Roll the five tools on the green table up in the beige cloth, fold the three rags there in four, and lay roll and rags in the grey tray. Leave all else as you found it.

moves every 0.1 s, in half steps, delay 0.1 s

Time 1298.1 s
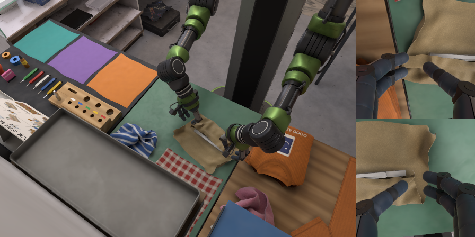C557 R505716385505600495427507568021t500481645i512518646m488518646e521651480 L542716350495600505427493568020t500519646i512482647m488482647e604646407

R502500504e500494497 Le498492496
Re498484496 L502500504e496482495
Re498472493 Le494470491
Re496464492 Le493462490
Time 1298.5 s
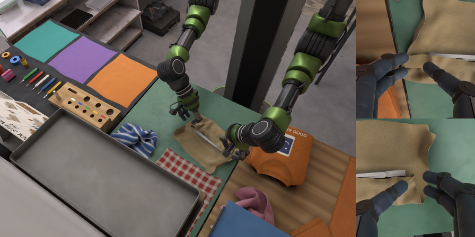C557 R505716385505600495427507568021t500481645i512518646m488518646e521649480 L543716350495600505427493568020t500519646i512482647m488482647e604644407

Re497462490 Le493458490
R500498500e496466492 L500498500e493462490
Re498474493 Le494472491
hold
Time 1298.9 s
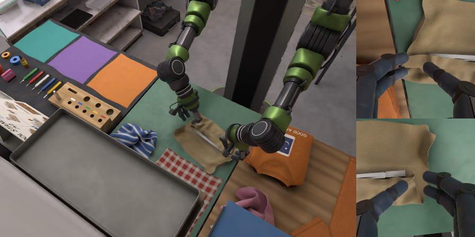C557 R505717385505600495427507568021t500481645i512518646m488518646e521643479 L542716350495600505427493568020t500519646i512482647m488482647e603637405

hold
R502498501
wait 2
L504498505500514500500t500505500i500495500m500495500
L504498508500528497500t500509500i500491500m500491500
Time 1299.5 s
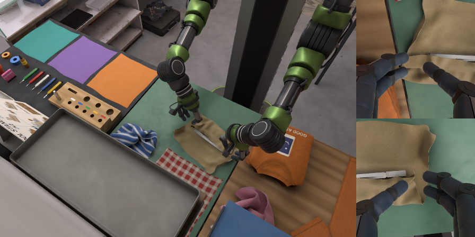C557 R505716385505600495427507568021t500481645i512518646m488518646e521642478 L542716350495600504427493568020t500519646i512482647m488482647e603637405

L504498508499538494500
L504500508499538494500
L504500508499538494500
L506502509499538494500
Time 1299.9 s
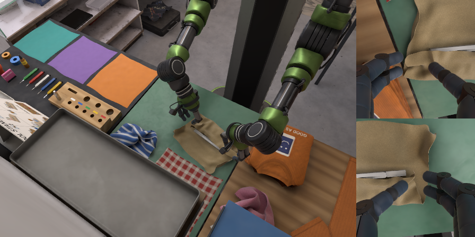C557 R505716385505600495427507568021t500481645i512518646m488518646e521642478 L543717351499600505443495582037t500528646i512474647m488473647e600635402

L504502508499540494500
L504502508499540494500
L504504508499540494500
L502504507499538494500
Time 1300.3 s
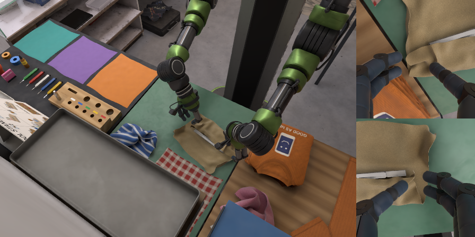C557 R505716385505600495427507568021t500481645i512518646m488518646e521642478 L544717353503600504464497593038t500528646i512473647m488473647e596633400

L505504506499538494500
L504504508499538494500
L502504507499540494500
L502506507498540493500
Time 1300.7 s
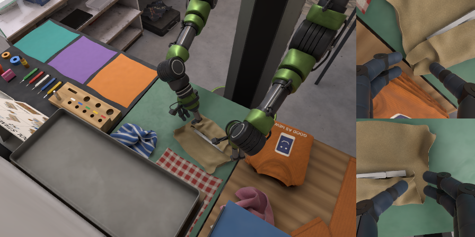C557 R505716385505600495427507568021t500481645i512518646m488518646e521642479 L545718353507600502486499599038t500528646i512473647m488473647e593631398

L504506505496540495500
L504508505499538494500
L504508505499538494500
L504508505499538494500
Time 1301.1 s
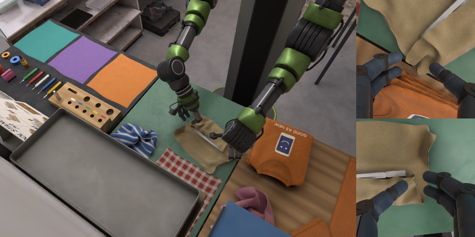C557 R505716385505600495427507568021t500481645i512518646m488518646e521642479 L545720354510599499510500600038t500528646i512473647m488473647e589630397

L501506506499540494500
L502506504499540494500
L502508504499540494500
L502508504498536496500
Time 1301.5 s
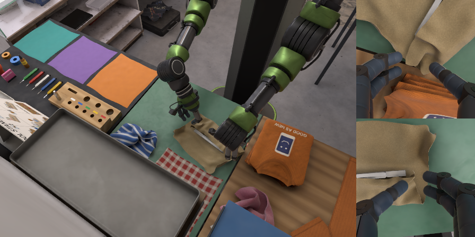C557 R505716385505600495427507568021t500481645i512518646m488518646e521642479 L545721355513599496533500594038t500528646i512473647m488473647e586628397

L500508503498524496500
L502510504498512499500
L502512501
L503514502
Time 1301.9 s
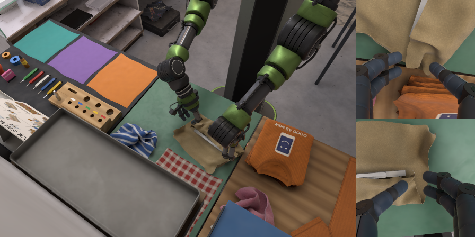C557 R505716385505600495427507568021t500481645i512518646m488518646e521642479 L545723355514599493546500589038t500528646i512473647m488473647e584627396

L502516501500500500500
L502516501
L502518501
L502518501
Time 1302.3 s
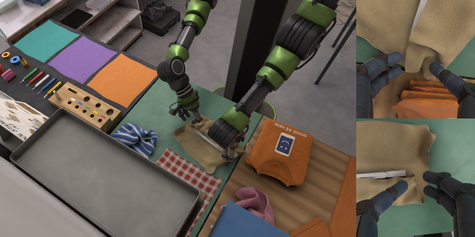C557 R505716385505600495427507568021t500481645i512518646m488518646e521642479 L545726355514599493546500589038t500528646i512473647m488473647e581625394

L502512501
hold
hold
hold
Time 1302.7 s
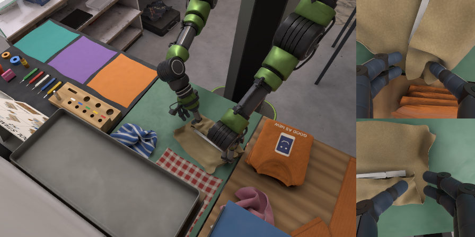C557 R505716385505600495427507568021t500481645i512518646m488518646e521642479 L545729355514599493546500589038t500528646i512473647m488473647e579623392

hold
hold
L502498504t500495500i500506500m500505500
L504498505
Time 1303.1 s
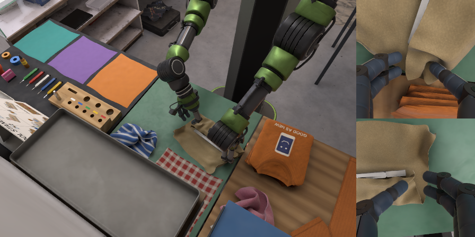C557 R505716385505600495427507568021t500481645i512518646m488518646e521642479 L545729355514599493546500589036t500527646i512474647m488474647e579623392

Lt500495500i500506500m500505500
L504498505t500495500i500506500m500505500
L504496505t500495500i500506500m500505500
Lt500495500i500506500m500505500
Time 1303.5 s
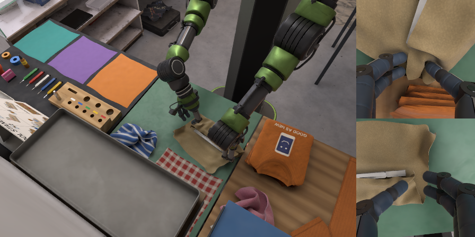C557 R505716385505600495427507568021t500481645i512518646m488518646e521642479 L546729355514599493546500589023t500521646i512481647m488480647e580624393

L505498506t500495500i500506500m500505500
Lt500495500i500506500m500505500
L505498506t500495500i500506500m500505500
L504498505t500495500i500506499m500505500
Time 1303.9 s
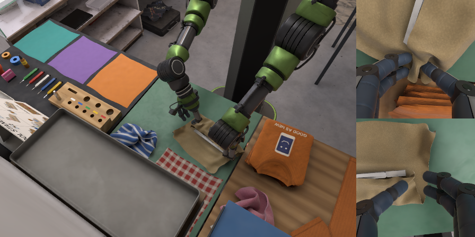C557 R505716385505600495427507568021t500481645i512518646m488518646e521642479 L546729356514599493546500589011t500515646i512488647m488485647e581625394

L504498505t500495500i500506499m500505500
L504498505t500495500i500506500m500505500
L504498505t500495500i500505500m500505500
L505498506t500495500i500505500m500505500
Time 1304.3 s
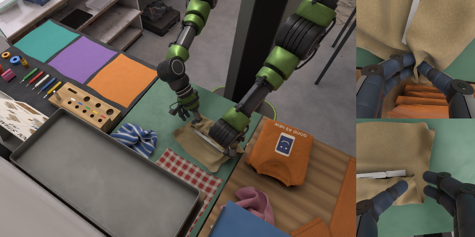C557 R505716385505600495427507568021t500481645i512518646m488518646e521642479 L546729356514599493546500589001t500510646i512493647m488490647e582626395

Lt500495500i500506500m500506500
L504498505t500494500m500506500
Lt500493499i500505499m500507499
L502500504t500494497i500506497m500505498
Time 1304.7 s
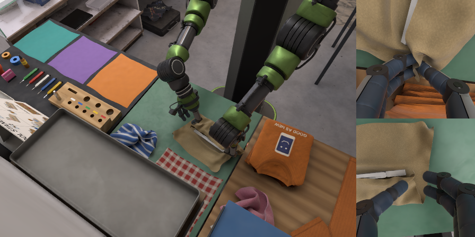C557 R505716385505600495427507568021t500481645i512518646m488518646e521642479 L547728357514599493546500589000t500507647i512495649m488494648e583627396

Lt500488494i500511495m500510496
Lt500482491i500515493m500514493
Lt500481490i500516492m500515492
Lm500515493
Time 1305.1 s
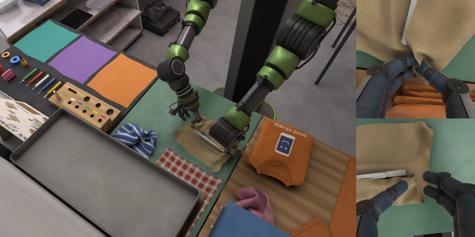C557 R505716385505600495427507568021t500481645i512518646m488518646e521642478 L547728357514599493546500589000t500507647i512496648m488494648e583627396

hold
hold
Li500515493
hold
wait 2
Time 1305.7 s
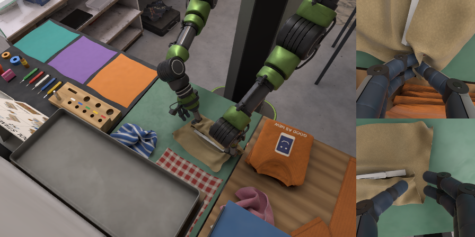C557 R505716385505600495427507568021t500481645i512518646m488518646e521642478 L547728357514599493546500589000t500507646i512497648m488494648e583627396

L503494502499500502500
L503490502499500504500
L506486502500500507500
L506482502498500509500
L506482502498500509500
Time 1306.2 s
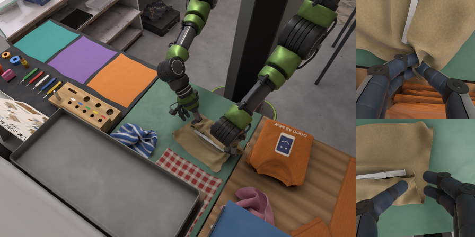C557 R505716385505600495427507568021t500481645i512518646m488518646e521642479 L547727357511599493546501589000t500507646i512497648m488494648e587630400

L505482504498500509500
L505484504498502509500
L506484505496502509500
L508484506493502510500
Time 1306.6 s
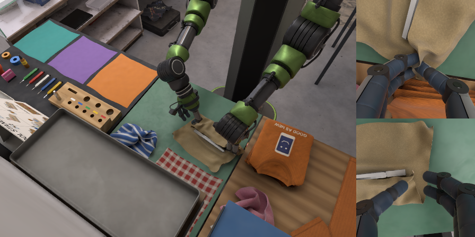C557 R505716385505600495427507568021t500481645i512518646m488518646e521642478 L548724358506600492546504588000t500507646i512497648m488494648e592633404

L510482507492500511500
L510482507492500511500
L511482508493500510500
L513484510493500510500
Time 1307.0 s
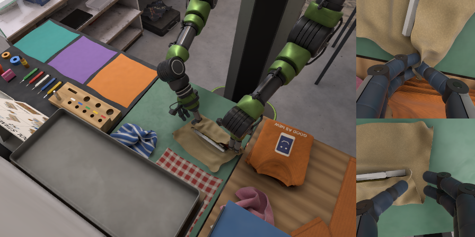C557 R505716385505600495427507568021t500481645i512518646m488518646e521642478 L549721358499599487546512588000t500507646i512497648m488494648e599637410

L512484511493500510500
L508488509
hold
hold
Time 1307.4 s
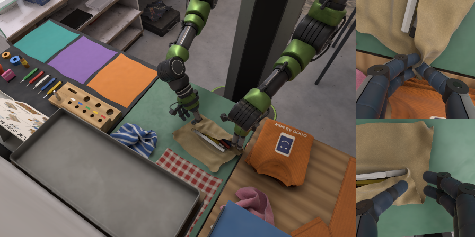C557 R505716385505600495427507568021t500481645i512518646m488518646e521642478 L550719360495598484546517587000t500507646i512497648m488494648e603639414

hold
hold
hold
hold
hold
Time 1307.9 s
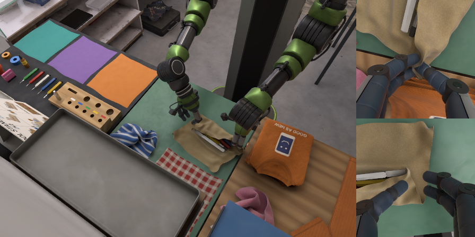C557 R505716385505600495427507568021t500481645i512518646m488518646e521642478 L550719360495598484546517587000t500507646i512497648m488494648e603639414

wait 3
R502496501500488503500 L504498505496500505500
R500494500499478504500 L506496512492500507500
R501492498501468506500 L510496517488500509500
R500494500501466506500 L511496521488502509500
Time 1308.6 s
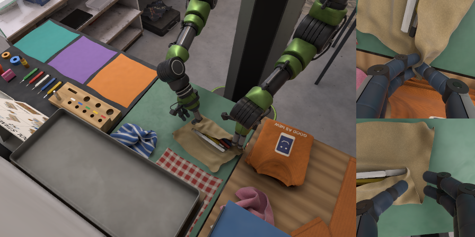C557 R505716385504600495422506563021t500481645i512518646m488518646e520642477 L551719361492598481545520587000t500507646i512497648m488494648e606640418

R501494498502464507500 L510496523488502509500
R501494498501466508500 L510496523488502509500
R500492497501466508500 L507498523487500508500
R501494498502466507500 L509498524487500508500
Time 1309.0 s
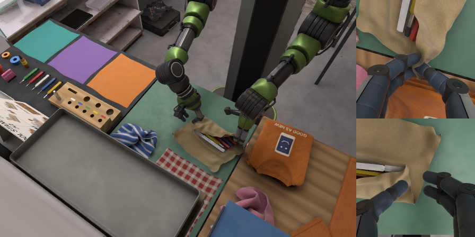C557 R505715385500600496411502545021t500481645i512518646m488518646e519642473 L552718364487596474545529585000t500507646i512497648m488494648e612642424

R501492496502464504500 L509500527486500509500
R504492495500462503500 L511500528483500510500
R506492492500462500500 L510502530482500511500
R510494490500462500500 L511502531482500511500
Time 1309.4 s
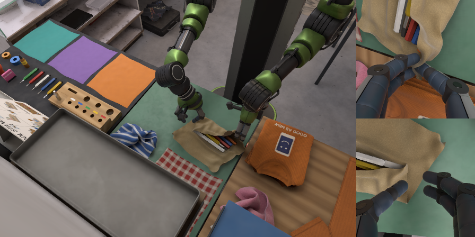C557 R505714384498600497403499524021t500481645i512518646m488518646e518641469 L553718368483592466543539582000t500507646i512497648m488494648e619643431

R512494487502462501500 L510502533482500511500
R514496488502462501500 L510502533480500510500
R512496487502462501500 L509504532481500508500
R514498488502462501500 L507504530483500510500
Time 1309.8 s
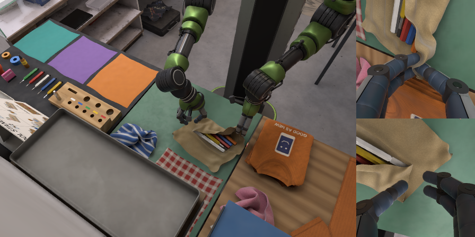C557 R507713382498600497400499502021t500481645i512518646m488518646e517640463 L555718373477587455540550577000t500507646i512497648m488494648e627642438

R515498486499462502500 L505506529486500509500
R515498486499462502500 L507506528486500509500
R515498486500462500500 L507508528484500508500
R514498488502464501500 L505508526484502508500
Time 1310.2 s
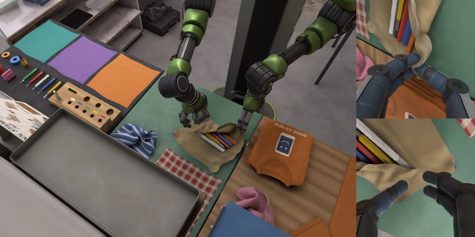C557 R510713379498600497402498479021t500481645i512518646m488518646e516638458 L556719378473581448537559572000t500507646i512497648m488494648e634641442

R509498492502474501500 L504506518
hold
L500500503499500502500
hold
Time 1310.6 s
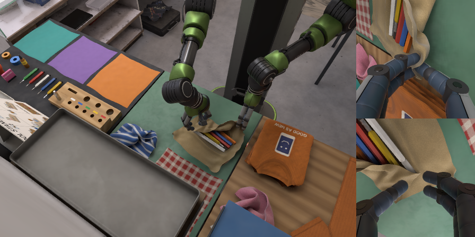C557 R511713377498600497406497465021t500481645i512518646m488518646e516637454 L556720380471577443536564568000t500507646i512497648m488494648e637641443

L500500503
hold
hold
hold
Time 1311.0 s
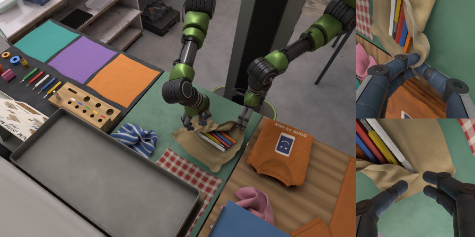C557 R511713378498600497406497465021t500481645i512518646m488518646e516637454 L556720380470577443536564568000t500507646i512497648m488494648e637641443

R502500501
hold
hold
hold
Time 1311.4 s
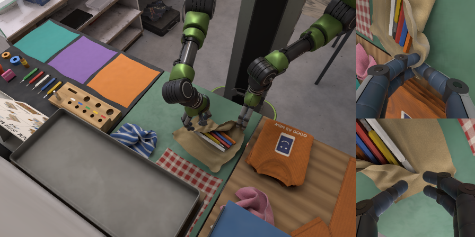C557 R511713377498600497406497465021t500481645i512518646m488518646e516637454 L556720380470577443536564568000t500507646i512497648m488494648e637641443

hold
hold
hold
hold
hold
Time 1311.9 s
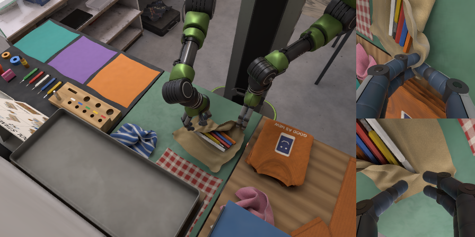C557 R511713377498600497406497465021t500481645i512518646m488518646e516637454 L556720380470577443536564568000t500507646i512497648m488494648e637641443

hold
hold
hold
hold
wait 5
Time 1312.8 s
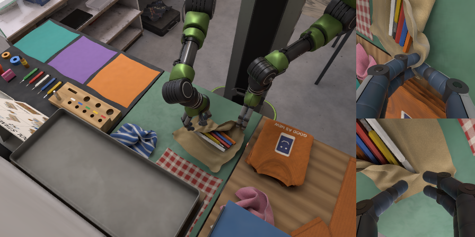C557 R511713377498600497406497465021t500481645i512518646m488518646e516637454 L556720380470577443536564568000t500507646i512497648m488494648e637641443

hold
hold
hold
hold
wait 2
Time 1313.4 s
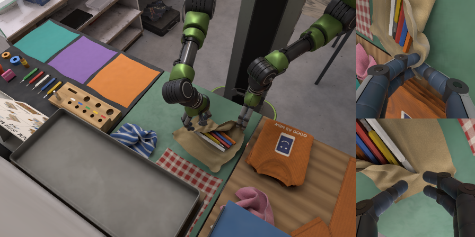C557 R511713377498600497406497465021t500481645i512518646m488518646e516637454 L556720380470577443536564568000t500507646i512497648m488494648e637641443

hold
hold
hold
hold
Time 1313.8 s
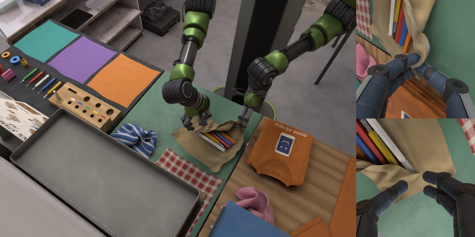C557 R511713377498600497406497465021t500481645i512518646m488518646e516637454 L556720380470577443536564568000t500507646i512497648m488494648e637641443

hold
hold
hold
hold
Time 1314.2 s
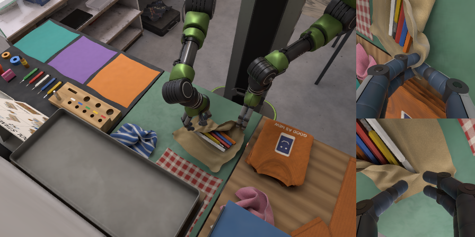C557 R511713377498600497406497465021t500481645i512518646m488518646e516637454 L556720380470577443536564568000t500507646i512497648m488494648e637641443

hold
hold
hold
hold
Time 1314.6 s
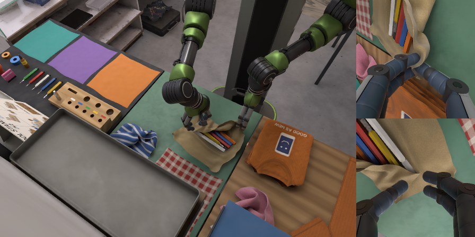C557 R511713377498600497406497465021t500481645i512518646m488518646e516637454 L556720380470577443536564568000t500507646i512497648m488494648e637641443

hold
hold
hold
hold
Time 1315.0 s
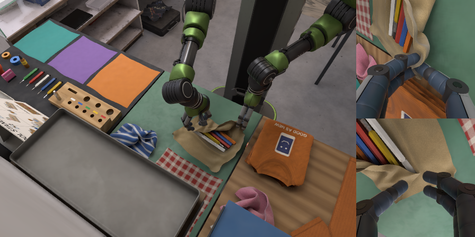C557 R511713377498600497406497465021t500481645i512518646m488518646e516637454 L556720380470577443536564568000t500507646i512497648m488494648e637641443

hold
hold
hold
hold
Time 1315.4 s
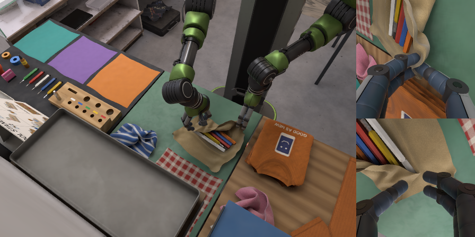C557 R511713377498600497406497465021t500481645i512518646m488518646e516637454 L556720380470577443536564568000t500507646i512497648m488494648e637641443

hold
hold
hold
hold
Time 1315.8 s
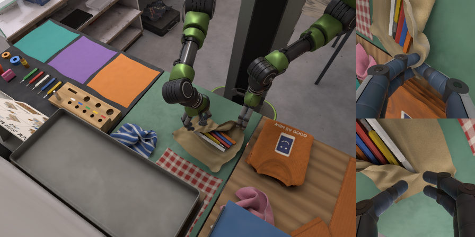C557 R511713377498600497406497465021t500481645i512518646m488518646e516637454 L556720380470577443536564568000t500507646i512497648m488494648e637641443

hold
hold
hold
hold
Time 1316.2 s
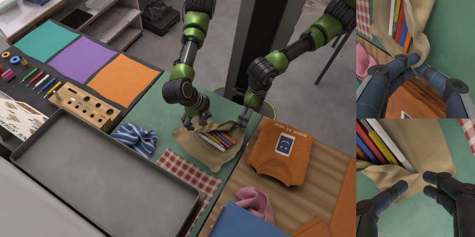C557 R511713377498600497406497465021t500481645i512518646m488518646e516637454 L556720380470577443536564568000t500507646i512497648m488494648e637641443

hold
hold
hold
hold
